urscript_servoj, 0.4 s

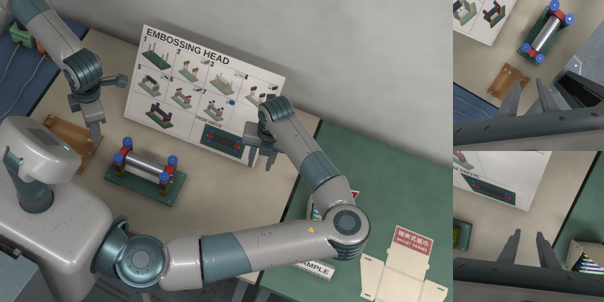R joints 101 56 -101 114 -85 85 39, 548 -312 112, 0 1 -100, 31 -95 -1, 38. L joints 111 29 -86 139 -68 85 -110, 353 91 213, 0 -1 -100, -64 -77 0, 38. Torso joints 633. Base. Camera -295 -490 1617, 48 16 -86, 47 -87 10
servoj([1.7708, 0.9763, -1.7696, 1.9825, -1.4816, 1.4904, 0.6804]) # right
rq_move(180) # right
servoj([1.9373, 0.5086, -1.5094, 2.4316, -1.1873, 1.4793, -1.9137]) # left
rq_move(179) # left
set_torso([0.633])
set_base([0.000, 0.000, 0.0000])

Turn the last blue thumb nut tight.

servoj([1.7702, 0.9759, -1.7700, 1.9810, -1.4822, 1.4902, 0.6796]) # right
servoj([1.9607, 0.5513, -1.4820, 2.4328, -1.1331, 1.5078, -1.9487]) # left
